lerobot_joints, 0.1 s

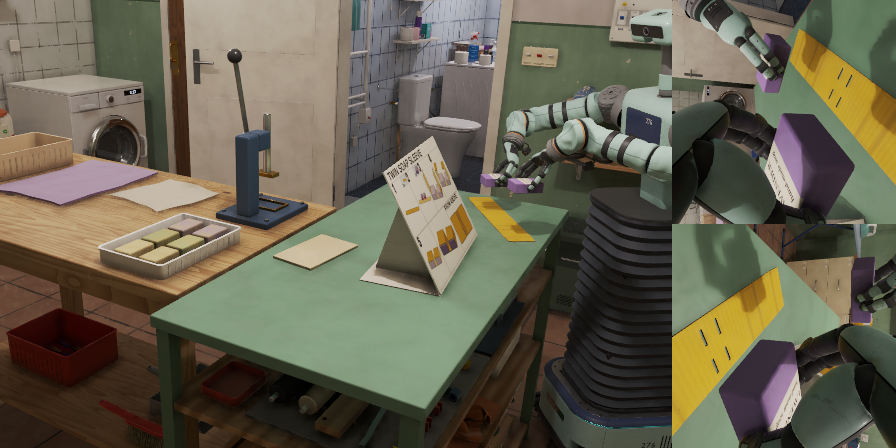R joints 62 49 -52 114 73 -63 -9, 514 -47 963, 58 0 -81, 0 100 0, 48, tips 13 8 105, 18 69 105, 4 69 105. L joints 61 71 -45 115 101 -60 -25, 515 175 1013, 50 3 -87, -6 100 0, 48, tips 12 -9 104, 18 -70 105, 4 -71 105. Torso joints 243. Base. Camera 1224 1824 1504, -11 -93 -34, -99 11 3
{"right_j1.pos": 62.2, "right_j2.pos": 49.1, "right_j3.pos": -51.9, "right_j4.pos": 114.4, "right_j5.pos": 73.1, "right_j6.pos": -63.2, "right_j7.pos": -9.2, "right_grip.pos": 60, "right_thumb_x.pos": 13.3, "right_thumb_y.pos": 8.2, "right_thumb_z.pos": 104.6, "right_index_x.pos": 17.9, "right_index_y.pos": 69.1, "right_index_z.pos": 105.3, "right_middle_x.pos": 3.7, "right_middle_y.pos": 69.2, "right_middle_z.pos": 105.2, "left_j1.pos": 60.8, "left_j2.pos": 71.5, "left_j3.pos": -44.8, "left_j4.pos": 115.2, "left_j5.pos": 101.4, "left_j6.pos": -59.5, "left_j7.pos": -25.4, "left_grip.pos": 60, "left_thumb_x.pos": 11.6, "left_thumb_y.pos": -9.3, "left_thumb_z.pos": 104.4, "left_index_x.pos": 17.6, "left_index_y.pos": -70.0, "left_index_z.pos": 105.4, "left_middle_x.pos": 3.7, "left_middle_y.pos": -70.6, "left_middle_z.pos": 105.4, "t1.pos": 242.6, "forward.pos": 0.0, "left.pos": 0.0, "turn_left.pos": 0.0}

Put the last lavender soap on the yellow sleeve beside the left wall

{"right_j1.pos": 59.2, "right_j2.pos": 44.2, "right_j3.pos": -54.2, "right_j4.pos": 111.2, "right_j5.pos": 65.9, "right_j6.pos": -60.9, "right_j7.pos": -9.6, "right_grip.pos": 42, "right_thumb_x.pos": 14.1, "right_thumb_y.pos": 32.3, "right_thumb_z.pos": 100.6, "right_index_x.pos": 16.5, "right_index_y.pos": 54.4, "right_index_z.pos": 103.3, "right_middle_x.pos": 3.6, "right_middle_y.pos": 59.8, "right_middle_z.pos": 103.3, "left_j1.pos": 57.1, "left_j2.pos": 71.5, "left_j3.pos": -43.9, "left_j4.pos": 112.7, "left_j5.pos": 105.4, "left_j6.pos": -57.9, "left_j7.pos": -35.5, "left_grip.pos": 41, "left_thumb_x.pos": 13.6, "left_thumb_y.pos": -31.3, "left_thumb_z.pos": 100.4, "left_index_x.pos": 17.3, "left_index_y.pos": -55.4, "left_index_z.pos": 103.3, "left_middle_x.pos": 3.3, "left_middle_y.pos": -62.0, "left_middle_z.pos": 103.9, "t1.pos": 242.7, "forward.pos": 0.0, "left.pos": -0.2, "turn_left.pos": 0.0}
